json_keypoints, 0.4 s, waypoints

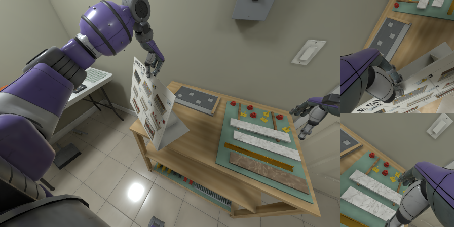R 543 -252 254, 0 0 -100, 100 0 0, 96, tips 15 -12 123, 21 106 124, 4 106 125, -13 107 122. L 508 323 311, -36 22 -91, -78 47 42, 0, tips 14 -39 123, 23 -51 125, 3 -52 124, -10 -43 55. Base. Head 26 47. Camera 120 35 571, 61 30 -73, 44 -90 0
{"right": {"points": [543.1, -252.4, 373.8, 485.0, -252.4, 253.8, 601.0, -252.5, 253.8], "thumb": [14.9, -12.0, 123.1], "index": [21.1, 105.6, 124.2], "middle": [3.9, 106.3, 125.3], "ring": [-12.6, 106.7, 121.6]}, "left": {"points": [551.0, 296.8, 419.8, 500.3, 328.0, 315.2, 515.8, 318.7, 306.8], "thumb": [14.4, -39.0, 123.4], "index": [23.4, -50.6, 125.2], "middle": [2.9, -51.6, 123.9], "ring": [-10.2, -43.5, 55.3]}, "base": [0.0, 0.0, 0.000], "head": [0.458, 0.816]}

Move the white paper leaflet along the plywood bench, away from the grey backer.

{"right": {"points": [542.9, -252.4, 374.0, 484.9, -252.4, 254.0, 600.9, -252.4, 254.0]}, "left": {"points": [550.9, 296.8, 410.6, 499.7, 327.6, 306.0, 515.3, 318.2, 297.5], "thumb": [19.2, -69.3, 107.7], "index": [19.3, -33.3, 116.4], "middle": [4.9, -40.5, 117.8], "ring": [-10.2, -43.5, 55.2]}, "head": [0.455, 0.815]}
